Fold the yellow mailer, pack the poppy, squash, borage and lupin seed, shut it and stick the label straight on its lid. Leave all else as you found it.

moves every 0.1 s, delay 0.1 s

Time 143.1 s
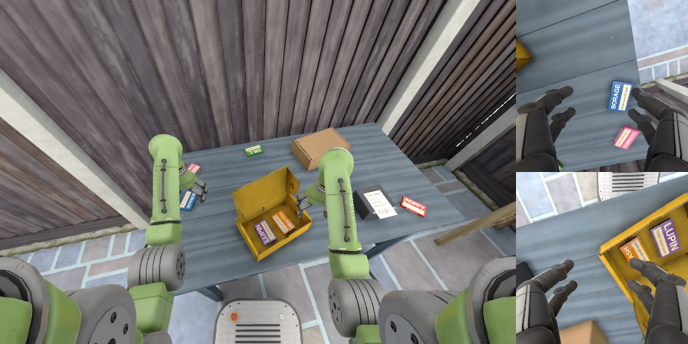C552 R554659332500600500400500500080t518452646i518548646m482548647r482452647e554617258 L435663352501600499400501510084t518550647i518450647m482450647r482550647e448618279 E500552

L477503524502504501500
L485501515
L493500507501501501500
hold
L500500500
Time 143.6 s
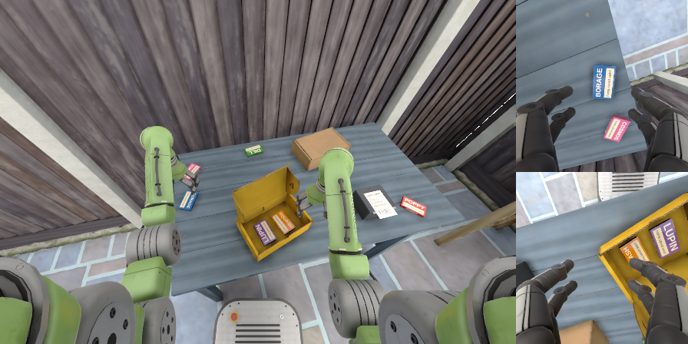C552 R554659332500600500400500500080t518452646i518548646m482548647r482452647e554617258 L428665360500600499401500514084t518550647i518450647m482450647r482550647e445617287 E500552

L500500499
L500502499t500499500i500501500m500501500r500499500
L499516499501502500500
L497533499500503500500
L496542499500503500500
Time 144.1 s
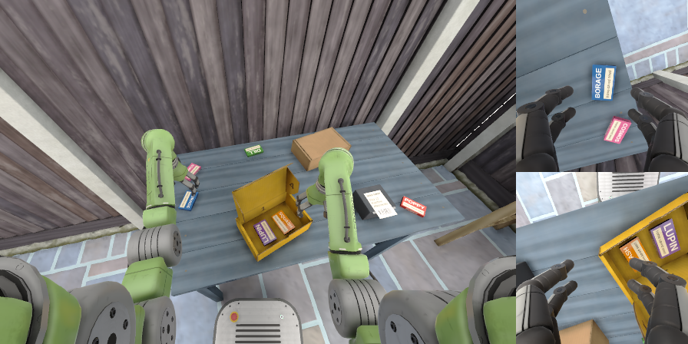C552 R554659332500600500400500500080t518452646i518548646m482548647r482452647e553617258 L427672361500600500401500516082t518549647i518450647m482451647r482550647e445620286 E500552

L496541499500503500500t500498500i500503500m500502500r500497500
L498534499t500497500i500505500m500505500r500495500
L499526499501501500500t500499500i500502500m500502500r500498500
L500519499i500502500m500502500r500498500
L500515499t500496500i500507500m500507500r500493500
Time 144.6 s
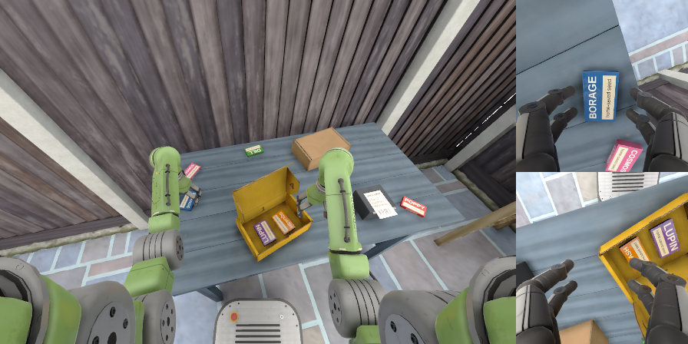C552 R554659332500600500400500500080t518452646i518548646m482548647r482452647e553617258 L426688360500600500402500519077t518547647i518454647m482454647r482546647e444626285 E500552

L501509499t500497500i500505500m500505500r500495500
Lt500492500i500509500m500509500r500491500
Lt500489500i500512500m500512500r500488500
Lt500489500i500512500m500512500r500488500
Lt500488500i500510500m500511500r500490500
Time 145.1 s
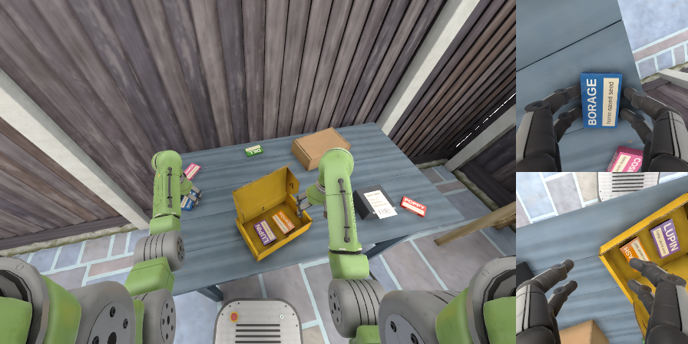C552 R554659332500600500400500500080t518452646i518548646m482548647r482452647e553617258 L426690361500600500402500519054t518536647i518466647m482465647r482535647e444626286 E500552

Lt500499500i500501500m500501500r500499500
Lt500497499i500507499m500507499r500493499
Lt500493498i500512497m500513497r500488497
Lt500490498i500515497m500516497r500485497
L500496499m500515497
L500473499m500514497
L501449498
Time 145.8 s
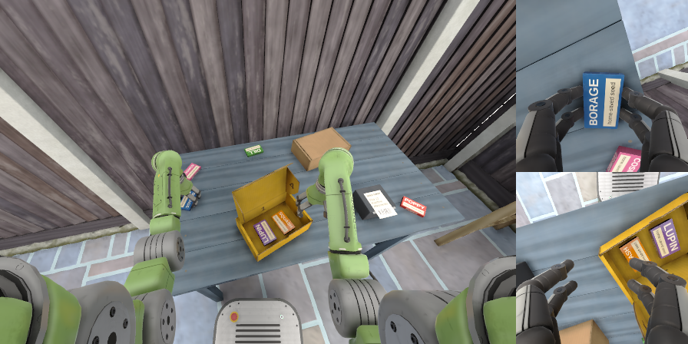C552 R554659332500600500400500500080t518452646i518548646m482548647r482452647e553617258 L426689360500600500402500519050t518534647i518467646m482467647r482533647e444625285 E500552

L505440494500499500500
L511446487500498500500
L520458478499496500500
L529470468499494500500
L537482459499493500500
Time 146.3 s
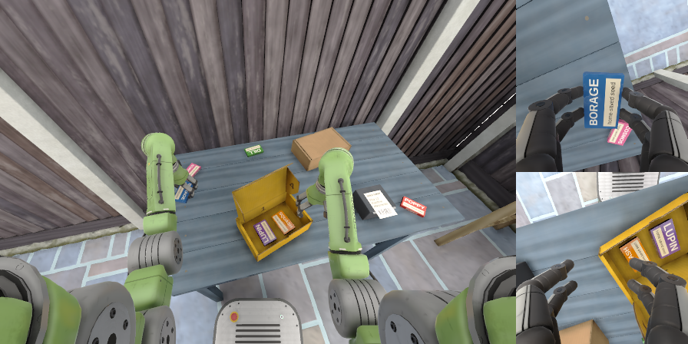C552 R554659332500600500400500500080t518452646i518548646m482548647r482452647e553617258 L432664354500600501401499515050t518534647i518467646m482467646r482533647e448618278 E500552

L542489454499492500500
L540493456499492499500
L534494462499493499500e509499465
L525496472499494499500
L517497482
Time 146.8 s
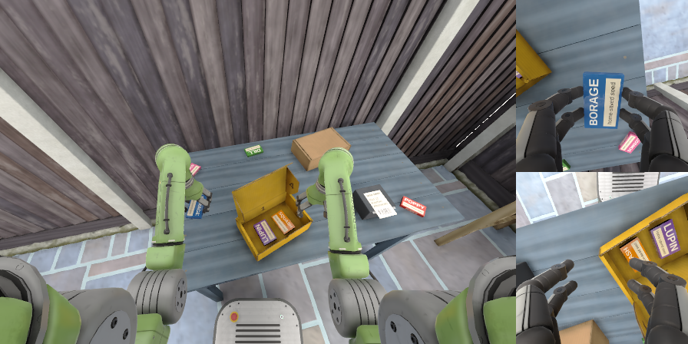C552 R554659333500600500400500500080t518452646i518548646m482548647r482452647e553617259 L450659334499600501400499502050t518534647i518467646m482467646r482533647e454618259 E500552

L508499491499498499500
hold
hold
hold
B499498502
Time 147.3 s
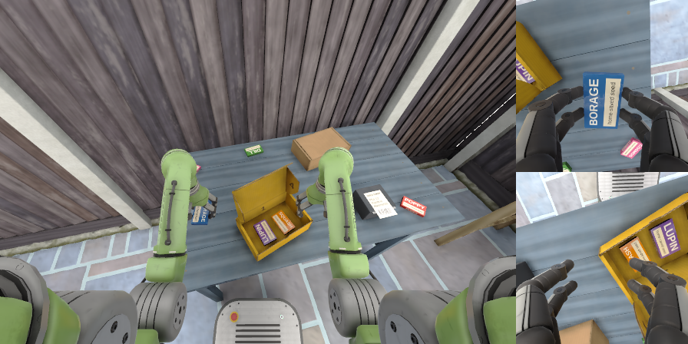C552 R554659333500600500400500500080t518452646i518548646m482548647r482452647e553617258 L453659331500600500400500499050t518534647i518467646m482467646r482533647e454617256 E500552

L501499499 B496490507
B491479515
B485468523
B481459529
B477450535
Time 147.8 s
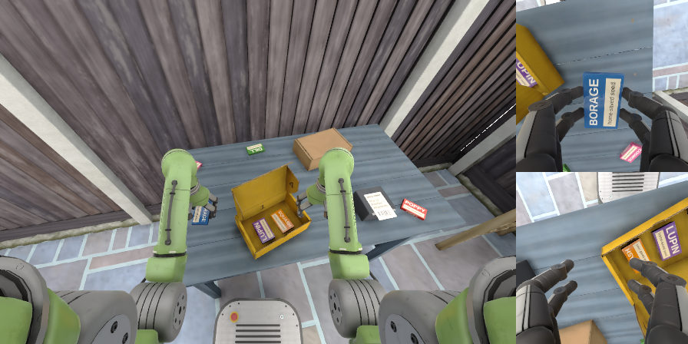C552 R555659332500600499400500500080t518452646i518548646m482548647r482452647e557617256 L455659330501600500400501499050t518534647i518467646m482467646r482533647e458617253 E500552

B475443540
B473439544
L500500500 B473437545
B473437545
B474438543
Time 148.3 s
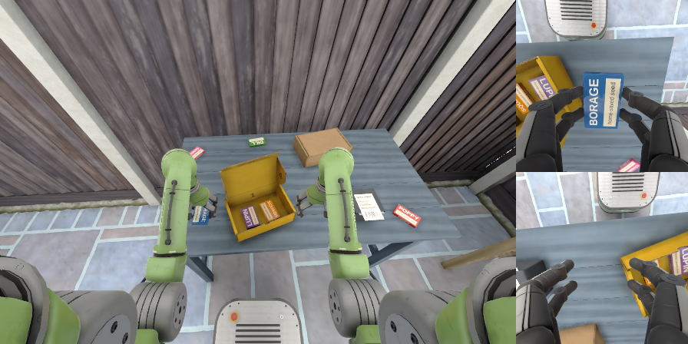C552 R554659333500600500400500500080t518452646i518548646m482548647r482452647e556617258 L454659331500600500400500499050t518534647i518467646m482467646r482533647e457617255 E500552

B476442541
B478448537
B481457531
B484467524
B489477517
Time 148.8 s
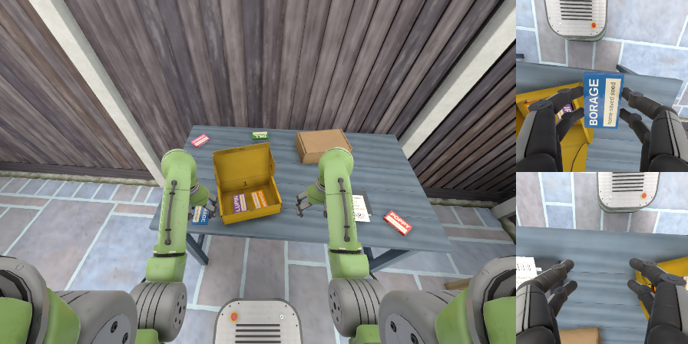C552 R553659333500600500400500500080t518452646i518548646m482548647r482452647e553617259 L453659331500600500400500499050t518534647i518467646m482467646r482533647e454617256 E500552

B494488509
hold
hold
hold
hold
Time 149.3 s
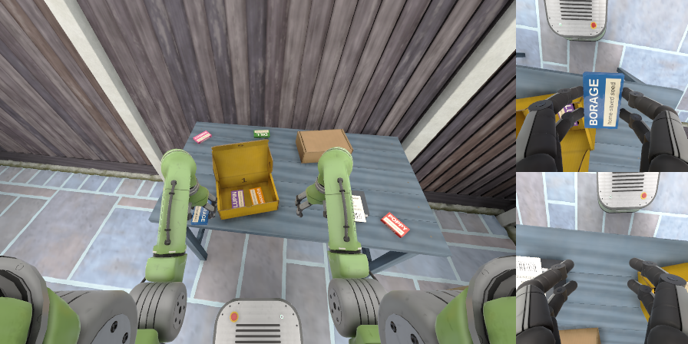C552 R554659333500600500400500500080t518452646i518548646m482548647r482452647e553617258 L454659331500600500400500499050t518534647i518467646m482467646r482533647e455617256 E500552

hold
R506500498500499500500
R526501499500495500500t500498500i500502500m500502500r500498500
R548502499500490500500
R561503499500488500500i500502500m500502500r500498500
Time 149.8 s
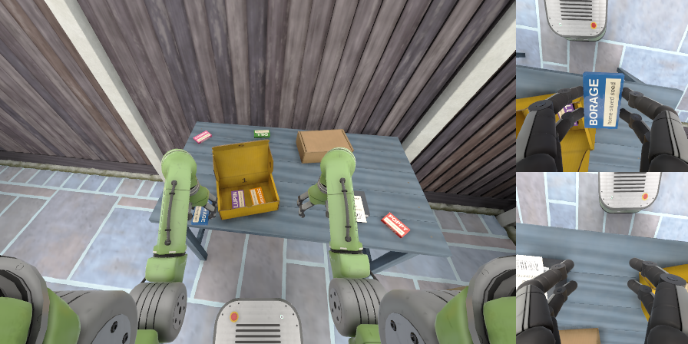C552 R560660333500600500400500495082t518451646i518549646m482549647r482452647e555618260 L454659331500600500400500499050t518534647i518467646m482467646r482533647e454617257 E500552

R564504499500487500500
R565503499501487500500e516501511
R565503498501487499500e518498513
R564503498501487499500
R564503498500487499500
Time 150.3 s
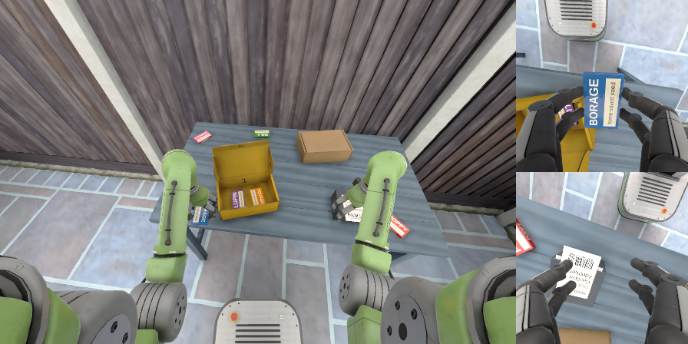C552 R593662332499600500404499473084t518450646i518550646m482550647r482450647e564619266 L454659331500600500400500499050t518534647i518467646m482467646r482533647e454617256 E500552

R564502499500487499500
R564502499501487498500
R564503499501487498500
R563502498501488499500
R557501498500489499500
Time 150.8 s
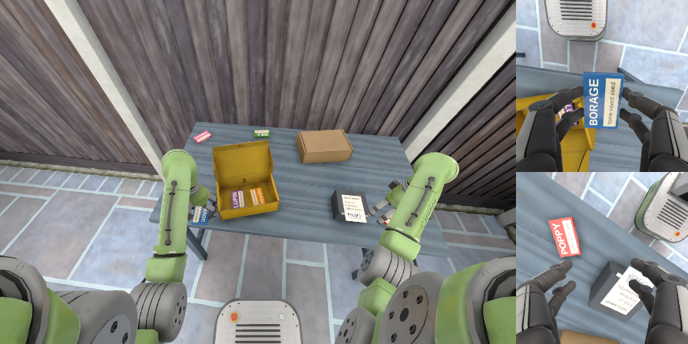C552 R626664332499600500413499451084t518450646i518550646m482550647r482450647e580619276 L454659331500600500400500499050t518534647i518467646m482467646r482533647e454617256 E500552

R548501499501490499500
R534501499501493498500
R522500499501495498500
R510499499
hold
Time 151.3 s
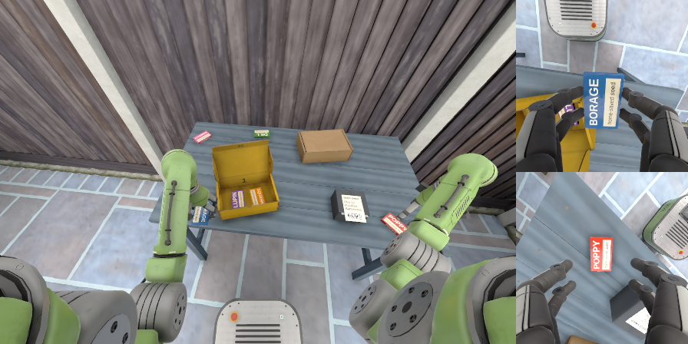C552 R645665332499600500420499440084t518450646i518550646m482550647r482450647e590616280 L453659331500600500400500499050t518534647i518467646m482467646r482533647e454617256 E500552

R499499499
hold
hold
hold
R498499499
R498498500
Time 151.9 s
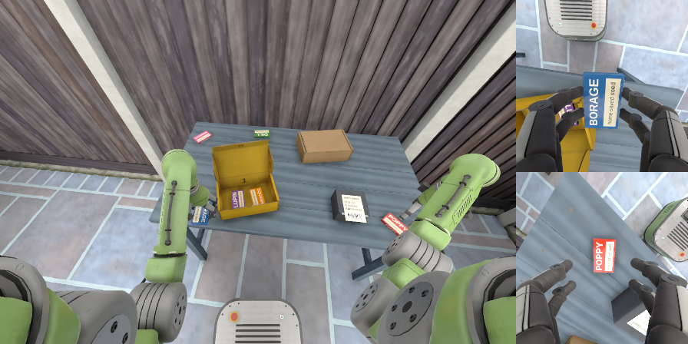C552 R645665332500600500420500440084t518450646i518550646m482550647r482450647e590617280 L453659331500600500400500499050t518534647i518467646m482467646r482533647e454617256 E500552

R498498500
hold
hold
hold
R498516499500502500500t500501500i500499500m500499500r500501500
R498534498500503500500
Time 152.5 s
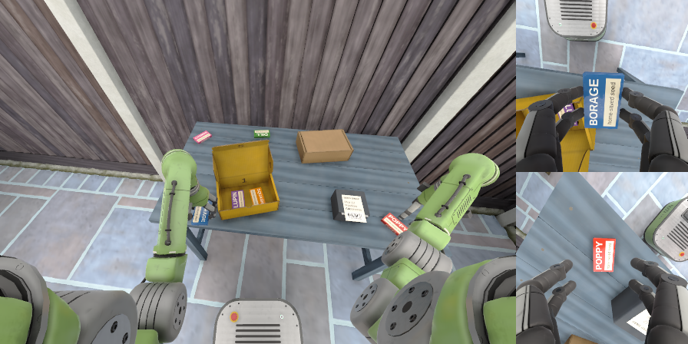C552 R645665332500600500420500440084t518450646i518550646m482550647r482450647e590617280 L453659331500600500400500499050t518534647i518467646m482467646r482533647e454617256 E500552

R497544498500504500500
R498541499500503500500t500502500i500498500m500498500r500502500
R498533500500502500500t500503500i500495500m500495500r500505500
R499524499t500502500i500498500m500498500r500502500
R499519499i500497500m500498500r500502500
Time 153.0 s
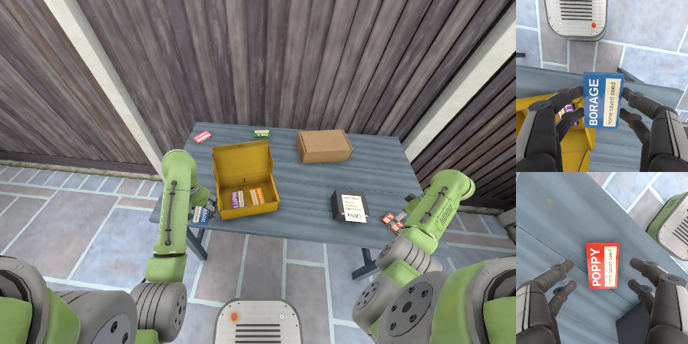C552 R644685332499600500417499444078t518453646i518547646m482547647r482453647e589624279 L453659331500600500400500499050t518534647i518467646m482467646r482533647e454617256 E500552

R499515499t500505500i500492500m500492500r500507500
R499508499t500503500i500495500m500495500r500505500
R499502499t500508500i500491500m500491500r500509500
Rt500511500i500488500m500488500r500512500
Rt500512500i500488500m500488500r500512500
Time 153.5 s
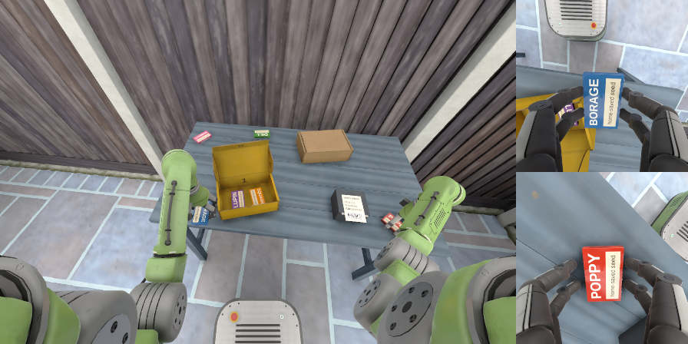C552 R645690332499600500417499444064t518459646i518539647m482539647r482460647e589625279 L453659331500600500400500499050t518534647i518467646m482467646r482533647e454617256 E500552

Rt500511500i500495500m500494500r500511500
Rt500501500r500502500
Rt500504499i500492498m500492498r500507498
Rt500507498i500485497m500485497r500512497
Rt500509498i500484497m500484497r500514497
R499495499i500486497m500486497
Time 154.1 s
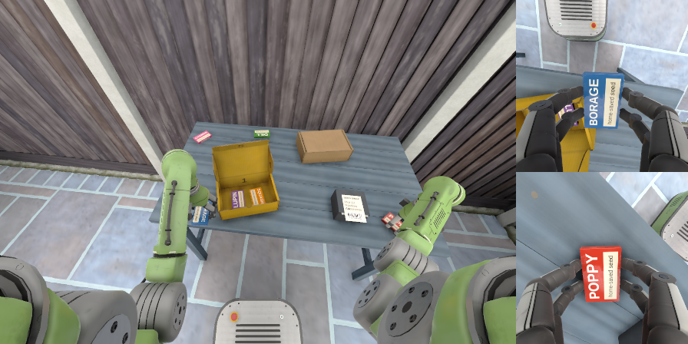C552 R644690332499600500417500444051t518466646i518532646m482532647r482466646e589625279 L453659331500600500400500499050t518534647i518467646m482467646r482533647e454617256 E500552

R499474499
R499450500e501491501
R494441500500501499500
R486447499500503500500
R473459499500505501500
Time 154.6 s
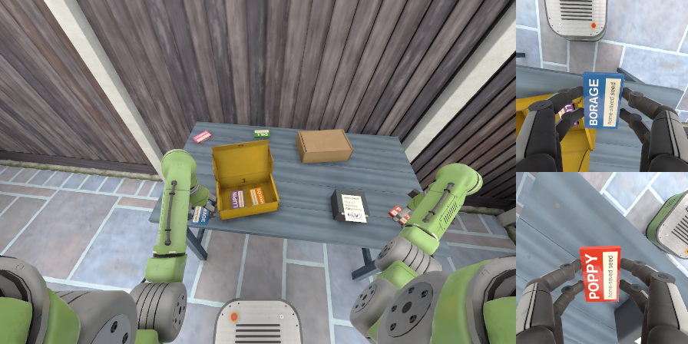C552 R642670332500600500416501446050t518466646i518532646m482532646r482466646e587621278 L453659331500600500400500499050t518534647i518467646m482467646r482533647e454617256 E500552

R461471499500507501500
R448483499499509501500
R440491498499511500500
R436496498499512501500
R434496498500512501500
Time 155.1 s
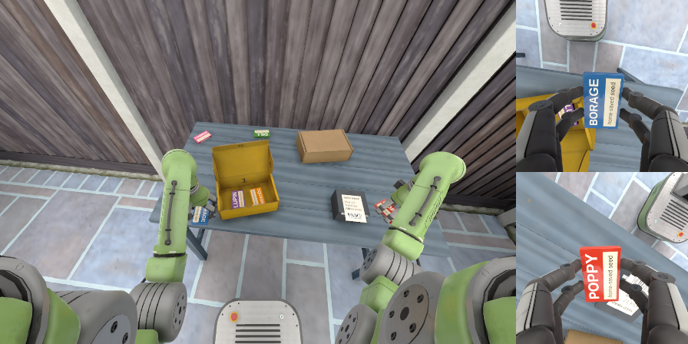C552 R616662332501600500408501460050t518466646i518532646m482532646r482466646e572620271 L454659331500600500400500499050t518534647i518467646m482467646r482533647e454617256 E500552

R434496499500512501500
R435497499500512501500
R435497499500512501500
R435497498500512501500
R435497498500512501500
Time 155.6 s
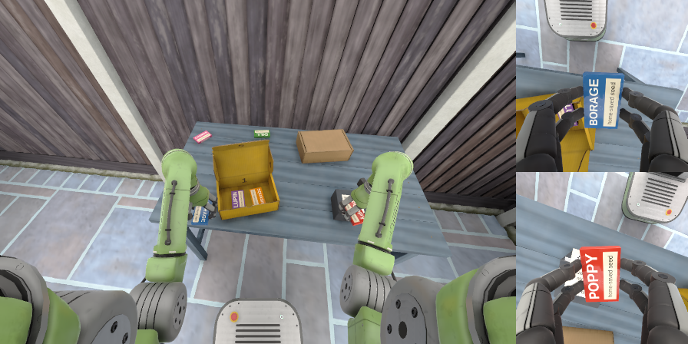C552 R583660331501600501402501480050t518466646i518532646m482532646r482466646e559618261 L454659331500600500400500499050t518534647i518467646m482467646r482533647e454617256 E500552

R436497499500512502500e487495489
R442497499500511502500e490499494
R451497499500510501500e493500497
R464498499500507501500
R476499499500504501500
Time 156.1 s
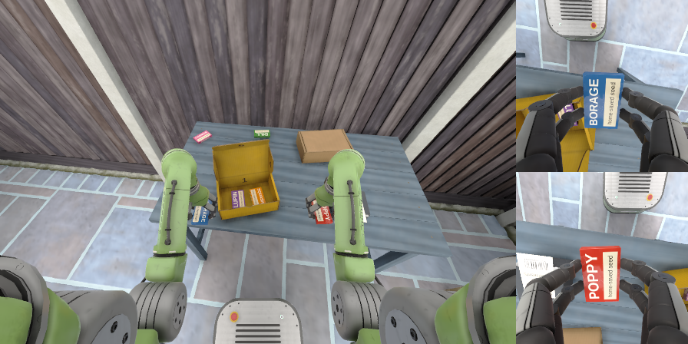C552 R557659331501600501400501498050t518466646i518532646m482532646r482466646e554617257 L454659331500600500400500499050t518534647i518467646m482467646r482533647e454617257 E500552

R488500498500502501500
R496499499500501501500
hold
hold
hold
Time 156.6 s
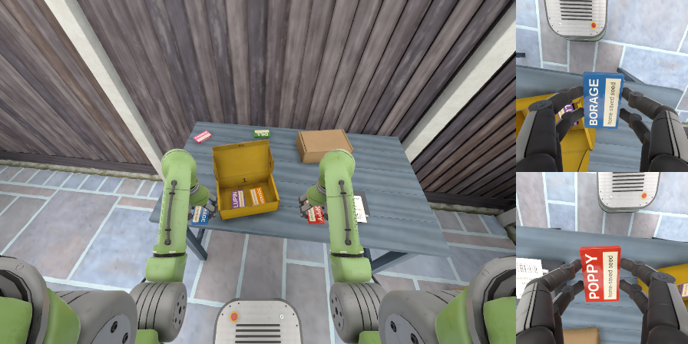C552 R554659331500600500400500500050t518466646i518532646m482532646r482466646e553616256 L454659331500600500400500499050t518534647i518467646m482467646r482533647e454617256 E500552

hold
hold
R501499499
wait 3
L520500512501496500500
L541501525502493500500
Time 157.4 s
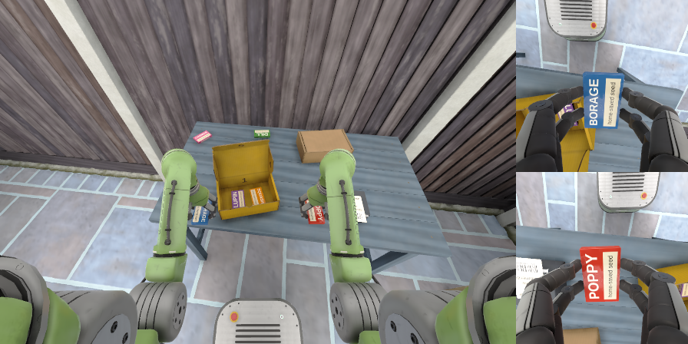C552 R554659331500600500400500500050t518466646i518532646m482532646r482466646e554616257 L456659333500600500400500497050t518534647i518467646m482467646r482533647e455617258 E500552

L551501532503491501500
L549503532503491501500
L542506534503492500500
L534512535503494499500
L523522533
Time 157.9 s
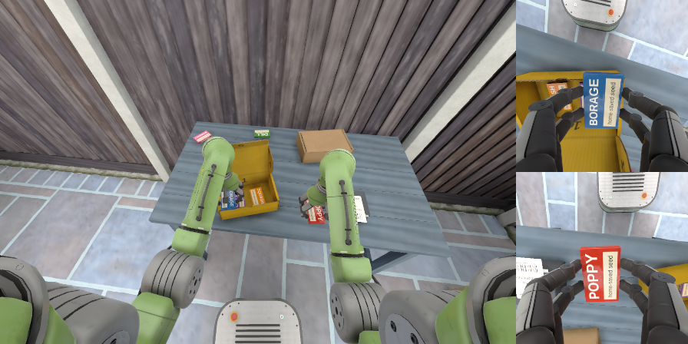C552 R554659331500600500400500500050t518466646i518532646m482532646r482466646e553616256 L478662350499600504401499483050t518534647i518467646m482467646r482533647e462615274 E500552

L513531528502498500500
L505537520
L501537513
L499530506
L498521502
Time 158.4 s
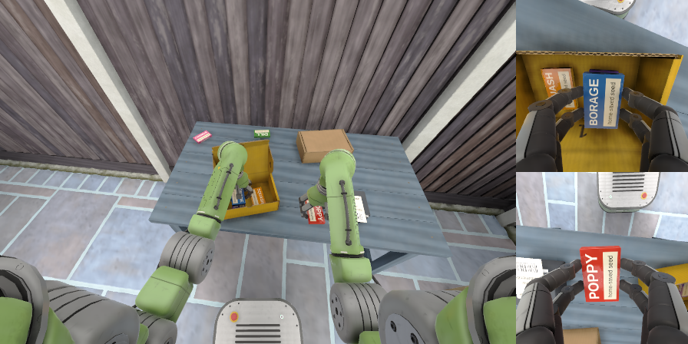C552 R554659331500600500400500500050t518466646i518532646m482532646r482466646e553616256 L482679360498600504402499482050t518534647i518467646m482467646r482533647e464620282 E500552

L499517499
L499515499t500493498i500510498m500510498r500489497
L500510499t500498500i500503500m500503500r500496500
R500500499 Lt500501500i500499500m500499500r500501500
Lt500501500i500499500m500499500r500501500
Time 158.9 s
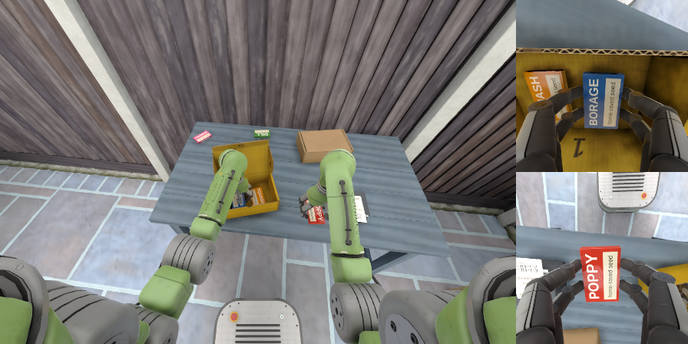C552 R554659331500600500400500500050t518466646i518532646m482532646r482466646e553616256 L482686360498600505402499482052t518535647i518466647m482466647r482534647e464622282 E500552

Lt500502500i500498500m500498500r500502500
Lt500502500i500498500m500498500r500502500
Lt500506500i500494500m500495500r500506500
Lt500506500i500493500m500493500r500507500
hold
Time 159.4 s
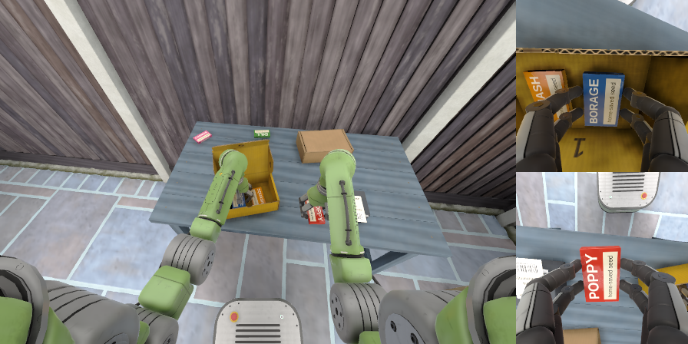C552 R554659331500600500400500500050t518466646i518532646m482532646r482466646e553616256 L482686360498600505402499482063t518541647i518461647m482461647r482540647e464622282 E500552

Lr500503500
R496499501 L499495498m500499500
R479500509500498500500 L500476493
R461500517501496500500 L501456486
R451500521502494500500 L499448479499500499500
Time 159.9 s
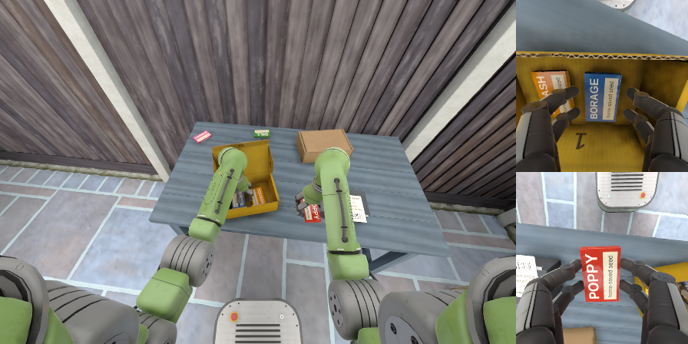C552 R546659335500600500400500497050t518466646i518532646m482532646r482466646e552616260 L482677357498600506402500482068t518543647i518458647m482458647r482542647e463620279 E500552

R449500523502494501500 L494452473497501499500t500503500i500497500m500497500r500503500e496487486
R449501523502494501500 L484462468496503500500t500506500i500494500m500494500r500506500
R449501523502494501500 L473472467496505500500i500494500
R450502524503495501500 L462484466496507500500
R452502525503495501500 L455492467497508500500
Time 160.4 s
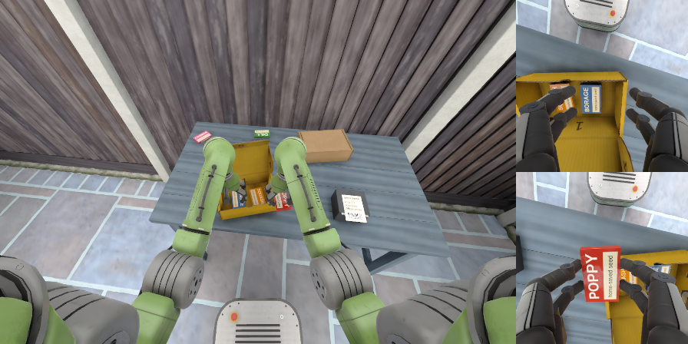C552 R521660347499600503401500487050t518466646i518532646m482532646r482466646e544614273 L473659342500600502401500488079t518548647i518453647m482452647r482548647e459616267 E500552

R457507527502496500500 L454498470498508500500
R463513528502497500500 L459499475499508500500
R474524527501498501500 L470500482499506501500
R483532524 L481500487499504501500
R492537516501499501500 L492500493
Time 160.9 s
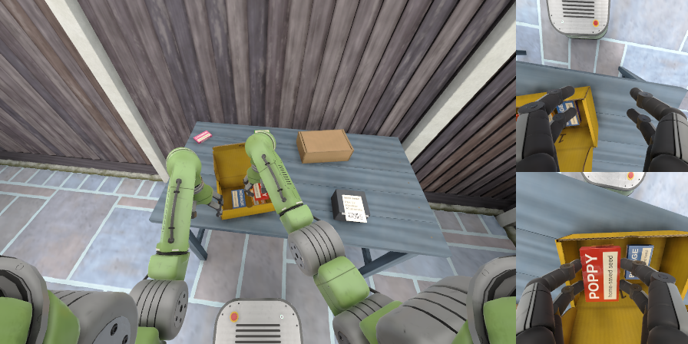C552 R504669361499600504402500482050t518466646i518532646m482532646r482466646e535614288 L455659331500600501400500499080t518548647i518452647m482452647r482548647e455617256 E500552

R497536509
R500529503e500515502 Le500499502
R500520501 L500499498
R501516500
R501514500t500507498i500490498m500490498r500510498
